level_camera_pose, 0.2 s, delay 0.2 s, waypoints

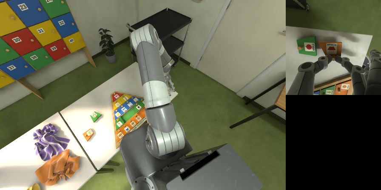R 172 885 649, 0 100 0, 73 0 -68, 6, tips 0 -16 175, 30 113 166, 0 14 177, -30 113 166. Base. Camera 946, 0 85 53, 100 0 0
R543721412500600500573500432006t500500500i500500500m500500500r500500500 B500500500

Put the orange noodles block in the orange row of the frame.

R539715407501600499560499420000t500519491i500492505m500470484r500492505
